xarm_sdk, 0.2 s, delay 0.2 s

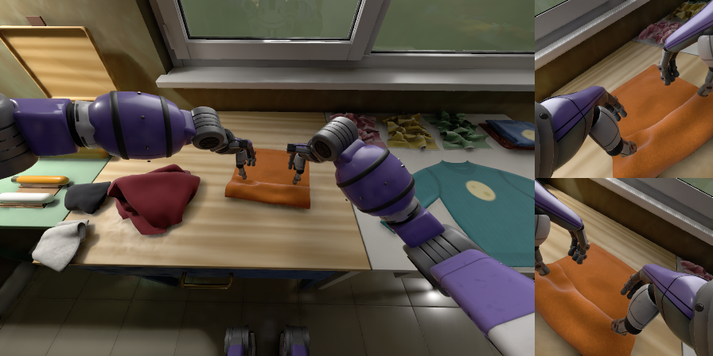R 522 -84 852, -14 17 -98, 99 4 -14, 50, tips 15 14 124, 21 79 126, 4 80 125, -13 79 122. L 540 63 850, -18 -13 -97, -95 28 14, 50, tips 15 -14 124, 21 -79 125, 4 -79 126, -13 -79 122. Base. Head 0 53. Camera 165 0 1293, 61 0 -79, 0 -100 0
right.set_servo_cartesian([522.3, -84.3, 851.5, -172.0, -9.9, 90.7])
right.set_gripper_position(445)
right.move_thumb(15.0, 14.0, 124.2)
right.move_index(21.0, 79.2, 125.5)
right.move_middle(3.6, 79.5, 125.4)
right.move_ring(-12.6, 79.4, 121.6)
left.set_servo_cartesian([540.3, 63.1, 850.5, 171.7, -10.1, -105.1])
left.set_gripper_position(443)
left.move_thumb(14.9, -14.1, 124.5)
left.move_index(20.9, -79.0, 125.2)
left.move_middle(3.7, -79.3, 125.5)
left.move_ring(-12.9, -79.4, 121.7)
base.move(0.0, 0.0, 0.0)
head.move(0.0, 52.6)

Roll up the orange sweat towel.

right.set_servo_cartesian([517.0, -82.8, 853.3, -174.5, -9.9, 90.9])
right.set_gripper_position(448)
right.move_thumb(14.9, 14.6, 123.9)
right.move_index(21.0, 78.9, 125.0)
right.move_middle(3.5, 79.6, 125.3)
right.move_ring(-12.6, 79.5, 121.6)
left.set_servo_cartesian([535.5, 63.9, 851.8, 174.3, -10.2, -105.1])
left.set_gripper_position(447)
left.move_thumb(14.9, -14.6, 124.5)
left.move_index(20.9, -79.0, 126.0)
left.move_middle(3.7, -79.5, 125.5)
left.move_ring(-12.9, -79.5, 121.8)
base.move(0.0, 0.1, 0.0)
